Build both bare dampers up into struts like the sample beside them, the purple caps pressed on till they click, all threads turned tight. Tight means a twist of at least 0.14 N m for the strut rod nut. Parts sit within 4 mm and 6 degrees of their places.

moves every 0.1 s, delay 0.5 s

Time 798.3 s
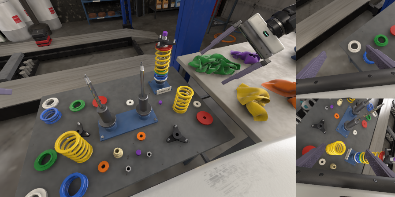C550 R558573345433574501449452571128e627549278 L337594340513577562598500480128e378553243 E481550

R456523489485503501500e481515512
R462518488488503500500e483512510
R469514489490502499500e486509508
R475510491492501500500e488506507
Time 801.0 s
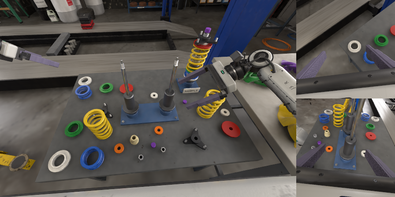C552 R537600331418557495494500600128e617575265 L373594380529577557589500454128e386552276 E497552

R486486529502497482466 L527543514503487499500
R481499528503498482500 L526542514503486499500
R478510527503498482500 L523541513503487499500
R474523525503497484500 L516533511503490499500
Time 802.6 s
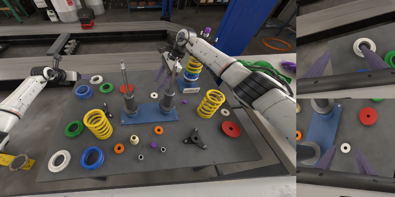C552 R511623363462592492482501598060e572562301 L394632393505571571600500493100e395578270 E497552

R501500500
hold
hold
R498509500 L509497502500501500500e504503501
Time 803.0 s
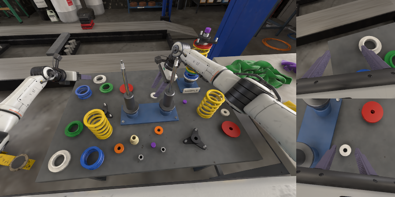C552 R509633362462592492482500598060e568566300 L394632393505571571600500493100e395578270 E497552

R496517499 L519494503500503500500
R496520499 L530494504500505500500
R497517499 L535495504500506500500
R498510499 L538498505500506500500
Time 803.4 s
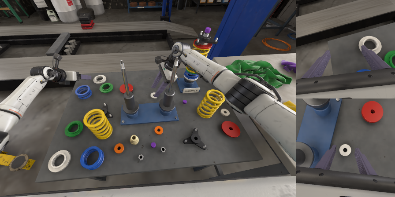C552 R509633362462592493482500598060e568566300 L394632393505571571600500493100e395578271 E497552

L535500505500505500500
R500500501 L526504506500504500500
L515508505500503500500
L506507503
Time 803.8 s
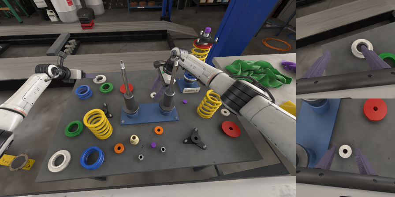C552 R508640362462592493482500598060e565568300 L404630394509570570599500488100e397579271 E497552

L502502501
hold
L500500500
hold
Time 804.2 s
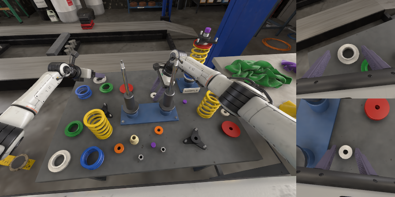C552 R507641362462592493482500598060e564569299 L417631397514571570598500481100e402579275 E497552

hold
hold
L499500500
hold
L499500500
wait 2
L501509504
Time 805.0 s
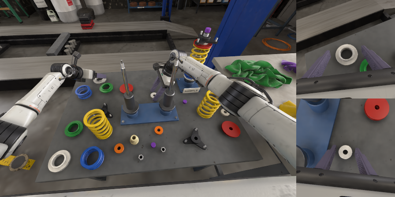C552 R507641362462592493482500598060e564569299 L418632397514571569598500480100e403580275 E497552

L502518508
L503520509
L502517508
L501510504
hold
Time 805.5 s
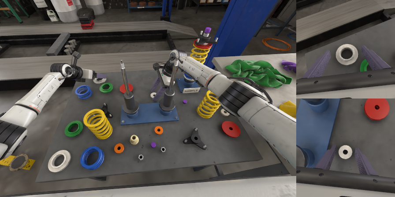C552 R507641362462592493482500598060e564569299 L417632397514570570598500480100e403580275 E497552

hold
R500500500500499500472
L500501500
R500500500500500500500
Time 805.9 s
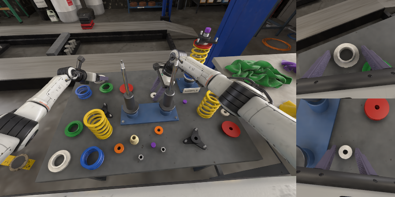C552 R507641362462592493482500598060e564569299 L418640401514571569598500480100e410579280 E497552

hold
R500500500
hold
R500498500
R500487500500500500490
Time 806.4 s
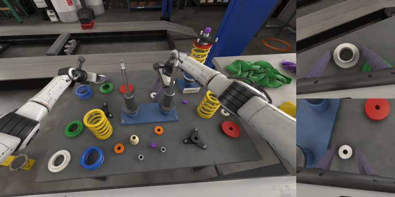C552 R507641362462592492481500598060e564568299 L418641401514571569598500480100e410579280 E497552

R502474500500501500500
R506461500
R509453499500501500500
R513449498500502500500
R517450496e521487500
